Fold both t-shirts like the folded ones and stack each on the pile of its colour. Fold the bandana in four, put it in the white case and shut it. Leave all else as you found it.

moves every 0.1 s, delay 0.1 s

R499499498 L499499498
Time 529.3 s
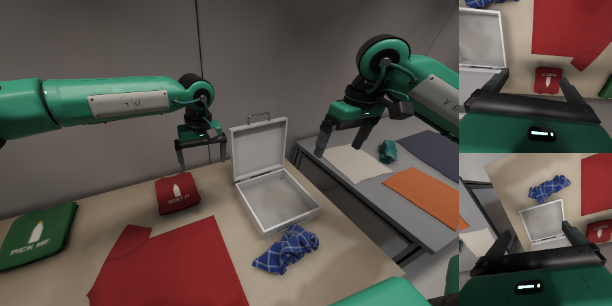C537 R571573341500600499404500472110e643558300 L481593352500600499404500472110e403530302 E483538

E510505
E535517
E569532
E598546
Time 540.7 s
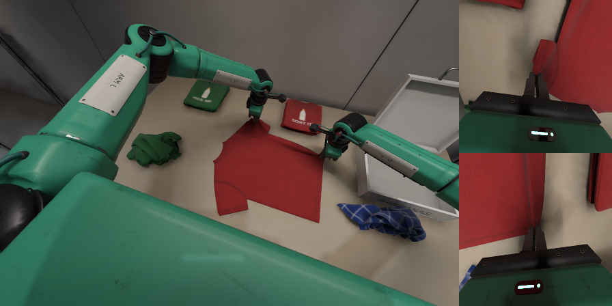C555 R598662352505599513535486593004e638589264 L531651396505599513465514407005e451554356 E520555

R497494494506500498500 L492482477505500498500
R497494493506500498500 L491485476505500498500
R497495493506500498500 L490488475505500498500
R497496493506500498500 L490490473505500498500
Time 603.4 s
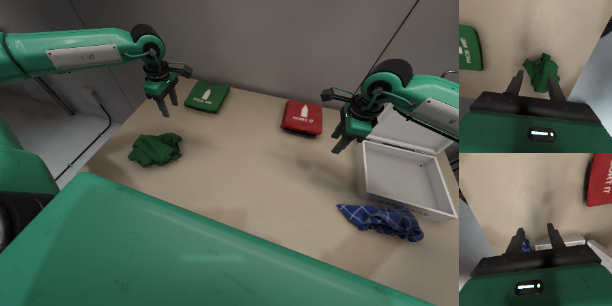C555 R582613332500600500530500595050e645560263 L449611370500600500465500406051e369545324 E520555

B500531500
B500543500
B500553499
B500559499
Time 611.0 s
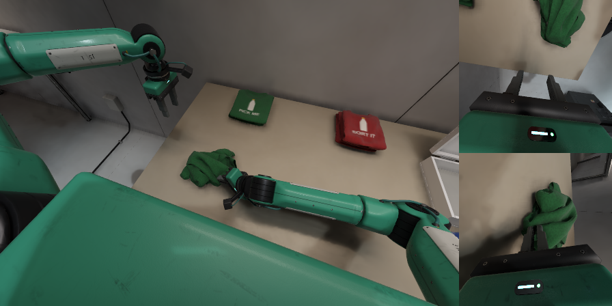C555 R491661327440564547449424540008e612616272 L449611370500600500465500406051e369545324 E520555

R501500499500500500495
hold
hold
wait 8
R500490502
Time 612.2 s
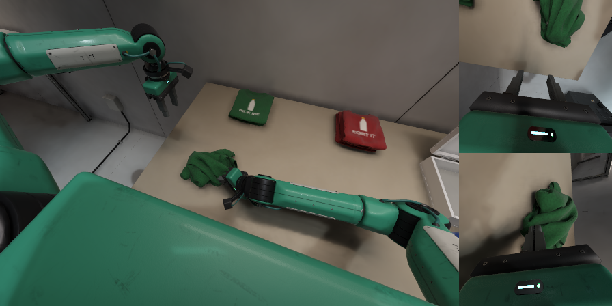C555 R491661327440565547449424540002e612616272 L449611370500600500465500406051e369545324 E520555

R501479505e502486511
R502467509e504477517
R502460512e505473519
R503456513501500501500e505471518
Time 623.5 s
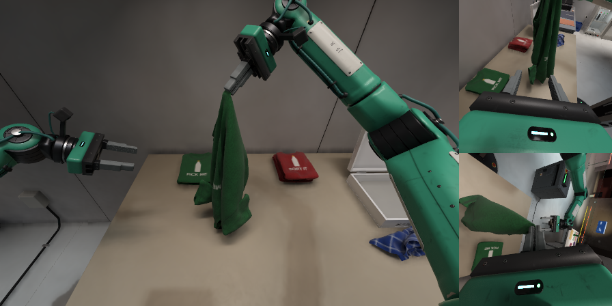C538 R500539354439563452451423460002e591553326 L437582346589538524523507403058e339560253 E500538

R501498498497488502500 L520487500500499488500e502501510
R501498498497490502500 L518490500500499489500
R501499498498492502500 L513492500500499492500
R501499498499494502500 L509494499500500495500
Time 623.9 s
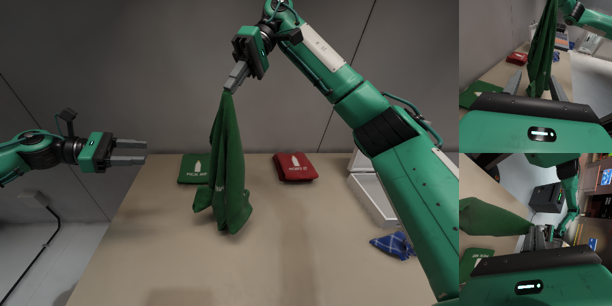C538 R500538354447559439461419456002e584552328 L445577346594522525525502403058e340560256 E500538

L506496499500500497500
hold
hold
hold
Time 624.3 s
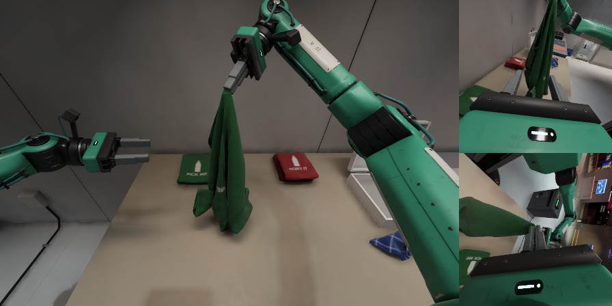C538 R500538353449558436464418455002e581553328 L447576346595517525526500403058e340561257 E500538

hold
hold
hold
hold
hold
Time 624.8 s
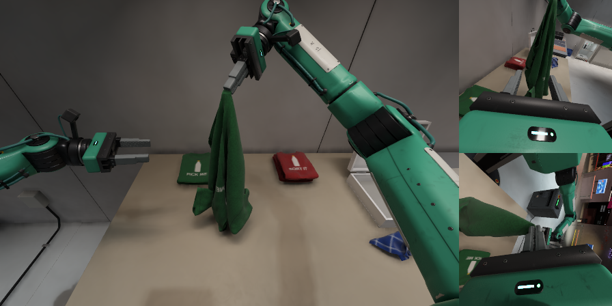C538 R500538353449558436464418455002e581553328 L447576346595517525526500403058e340561257 E500538

hold
hold
hold
hold
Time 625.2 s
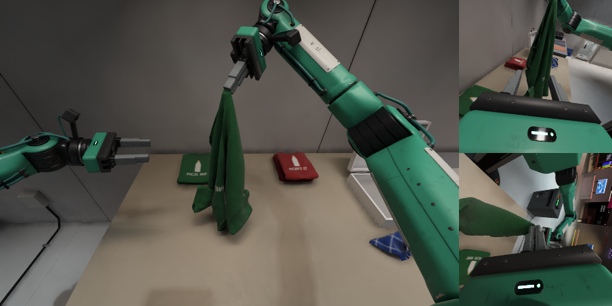C538 R500538353449558436464418455002e581553328 L447576346595517525526500403058e340561257 E500538

hold
hold
hold
hold
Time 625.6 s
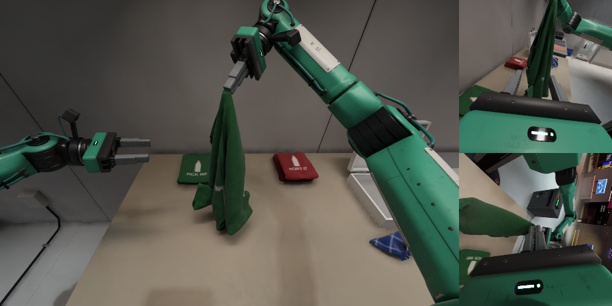C538 R500538353449558436464418455002e581553328 L447576346595517525526500403058e340561257 E500538

hold
hold
hold
hold
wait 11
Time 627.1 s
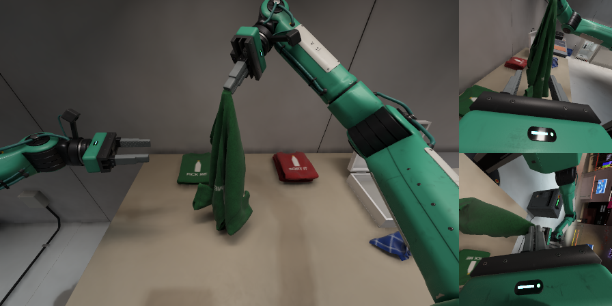C538 R500538353449558436464418455002e581553328 L447576346595517525526500403058e340561257 E500538

hold
hold
hold
hold
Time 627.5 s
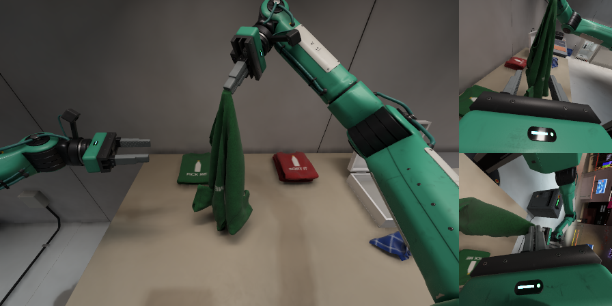C538 R500538353449558436464418455002e581553328 L447576346595517525526500403058e340561257 E500538

hold
hold
hold
hold
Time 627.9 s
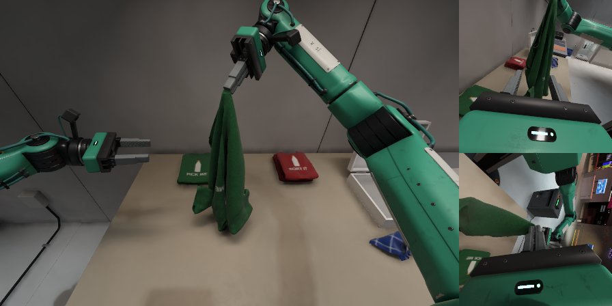C538 R500538353449558436464418455002e581553328 L447576346595517525526500403058e340561257 E500538

hold
hold
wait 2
L503505504500503500500
L506513510500507499496
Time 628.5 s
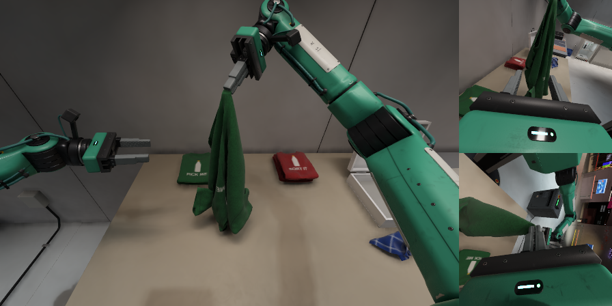C538 R500538353449558436464418455002e581553328 L447576346595517525526500403058e340561257 E500538

L510522517500511499500
L513528521500514499496
L516531522501516498500
L518532520501516498497
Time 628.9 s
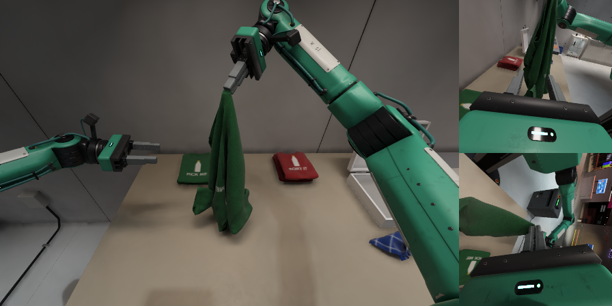C538 R500538354449558436464418455002e581553328 L450585353598516511511500401050e345563270 E500538

L521531517500516498500e530514552
L523530515500515498500
L523527512500513498500
L521523509499511498497
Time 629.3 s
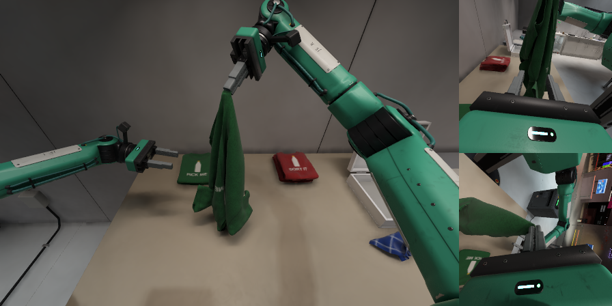C538 R500539353449558436464418455002e582553328 L459599361598512487487500401047e356570291 E500538

L517516506500508498500
L513511503500505498500
L507505501
hold
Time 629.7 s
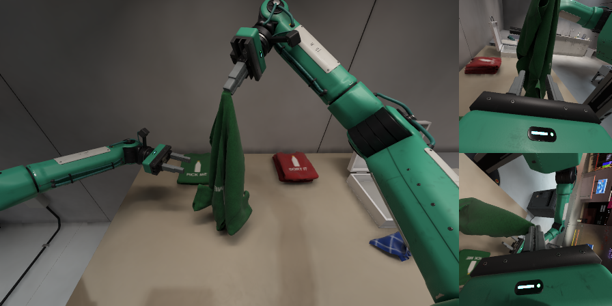C538 R500539353449558436464418455002e581553328 L465607364596509474474500403044e366576301 E500538

hold
hold
hold
hold
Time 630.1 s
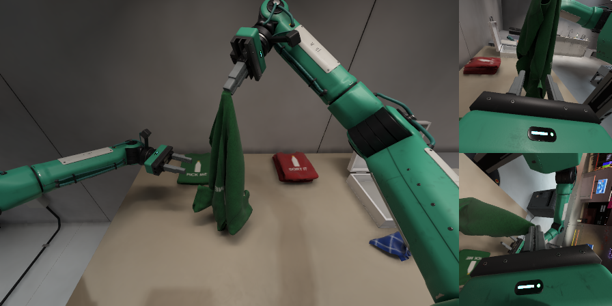C538 R500539353449558436464418455002e582553328 L466607364596508474474500403044e366576301 E500538

hold
hold
hold
hold
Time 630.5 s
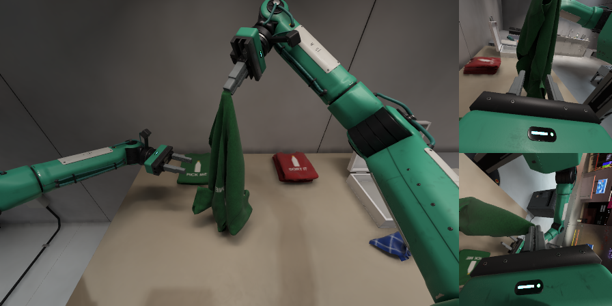C538 R500539353449558436464418455002e582553328 L466607365596509474474500403044e366576301 E500538

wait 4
L504490498500499500500
L506481497500498501496
L509470496500496501500e494485496
L511463496500494500496e493482495
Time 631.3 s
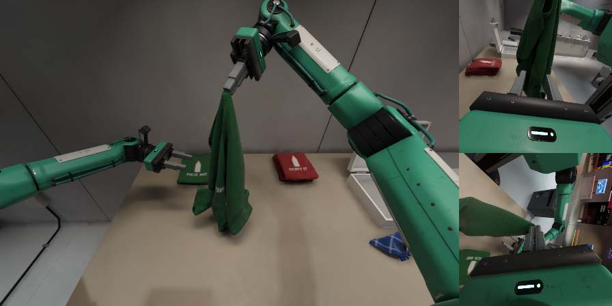C538 R500539353449558436464418455002e582553328 L467602364597509476476500403040e365575301 E500538

L512459496500493500500
L512459495500494500500
L510463496500495500500
L509468497500495500497
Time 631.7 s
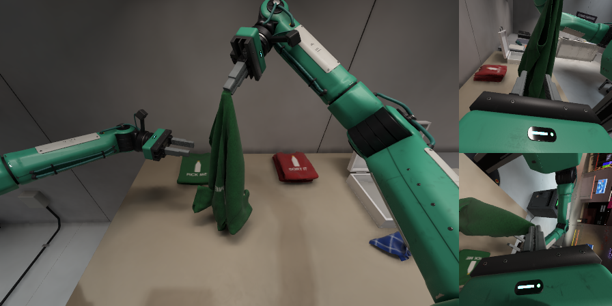C538 R500539353449558436464418455002e581553328 L472586363598509485485500401037e361567298 E500538

L507476497500496500500
L505482497500497500500e499492500
L503490498e501495501
Le502498502
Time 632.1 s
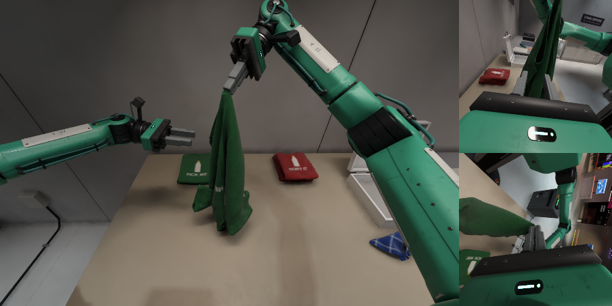C538 R500538353449558436464418455002e581553328 L474576362599509490490500400034e360563296 E500538

hold
hold
hold
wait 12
L504500498501497500497
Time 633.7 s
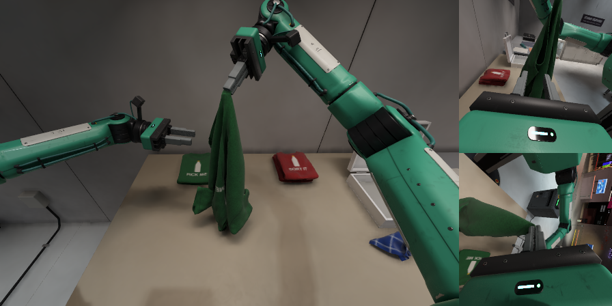C538 R500539353449558436464418455002e581553328 L474576362599509490490499400034e360562296 E500538

L507501496501493500494
L511502495500488500500
L514503494500485500500
L516504495501486500500
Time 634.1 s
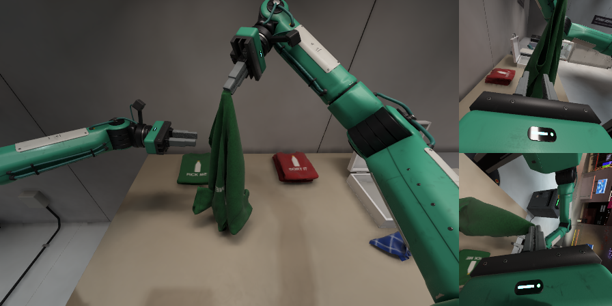C538 R500538353449558436464418455002e581553328 L477577361600509503503500400028e358563293 E500538

L517503496501489499500
L518502498500493499500
L519501499500497499497
L518500501500499500497
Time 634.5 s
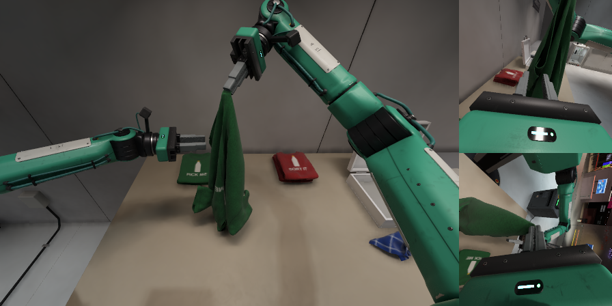C538 R500539353449558436464418455002e581553328 L484579360598508517517500401028e357565292 E500538

L516499501
L512498501
L508499501
L504499500
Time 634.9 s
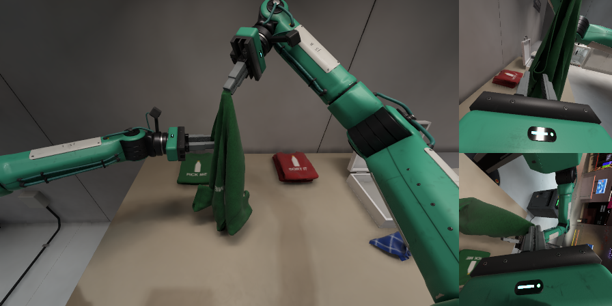C538 R499539353449558436464418455002e581553328 L490579361598508517517500401025e360565296 E500538

hold
hold
hold
hold
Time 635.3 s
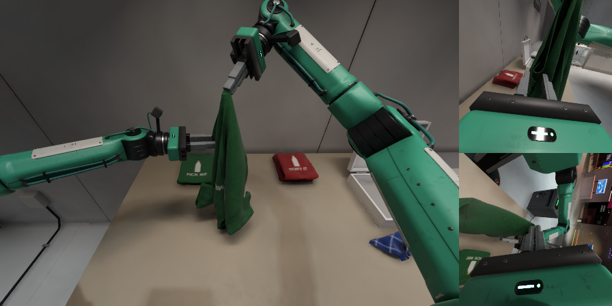C538 R500538353449558436464418455002e581553328 L490579361598508517517500402025e361565297 E500538

hold
hold
hold
hold
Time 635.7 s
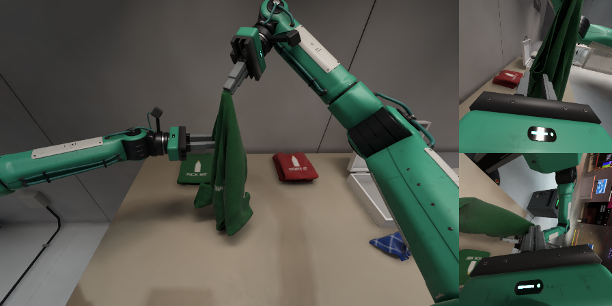C538 R500539353449558436464418455002e581553328 L490579361598508517517500401025e361565297 E500538

hold
hold
hold
hold
hold
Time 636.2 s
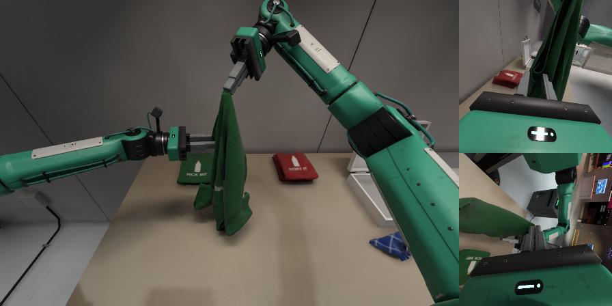C538 R500539353449558436464418455002e581553328 L490579361598508517517500401025e361565297 E500538

hold
L501504500
L501508501500500500493e504505504
L501506500e504503504
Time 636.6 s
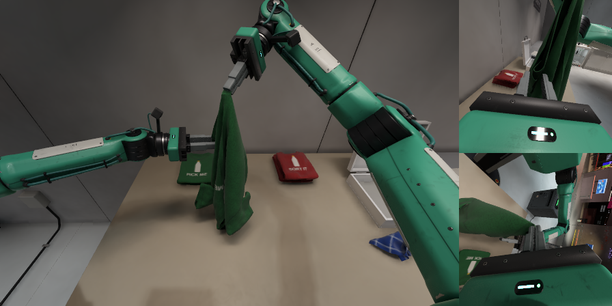C538 R500539353449558436464418455002e581553328 L490581361598508517517500401025e361566297 E500538

L501502499
hold
hold
L501499499500500500491
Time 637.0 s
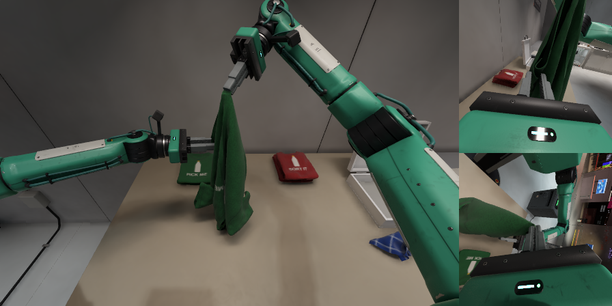C538 R500539353449558436464418455002e581553328 L490582362598508517517500401018e361567297 E500538

L501499499
hold
hold
L501499498501500500495
hold
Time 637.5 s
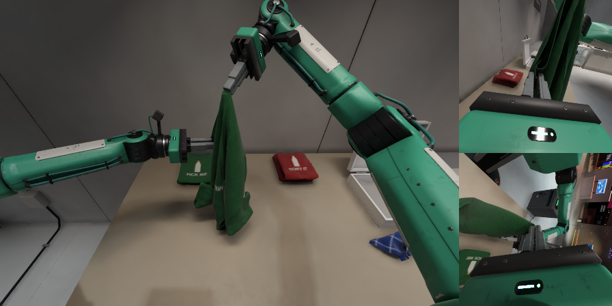C538 R500539353449558436464418455002e581553328 L490582362598508517517500401008e361567297 E500538

hold
hold
hold
hold
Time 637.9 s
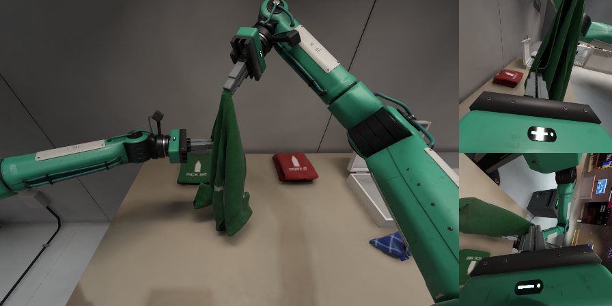C538 R500539353449558436464418455002e581553328 L490582361598508517517501401002e361567297 E500538

hold
hold
hold
hold
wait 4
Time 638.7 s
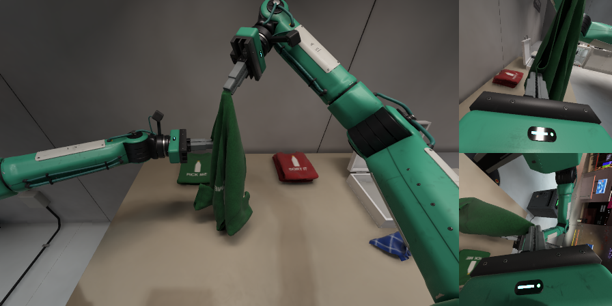C538 R500539353449558436464418455002e581553328 L490582361598508517517501401002e361567297 E500538

hold
hold
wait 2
R501499498499502500500 L496494498499501503500
R501499498499505501500 L491489497498501505500
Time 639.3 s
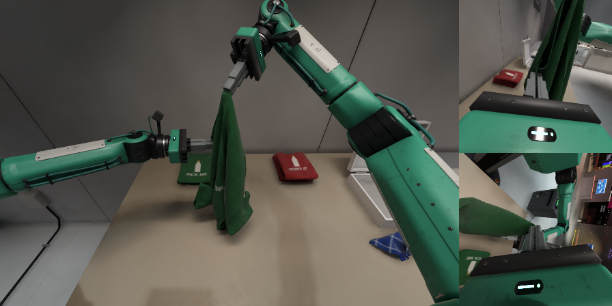C538 R499539353449558436464418455002e581553328 L490582361598508517517500401002e361567297 E500538

R502499498500509501500 L484482495498501507500
R503499498500512501500 L481479493498502509500
R502498498499514501500 L479476493498502511500
R502498499499514501500 L479475494498502511500
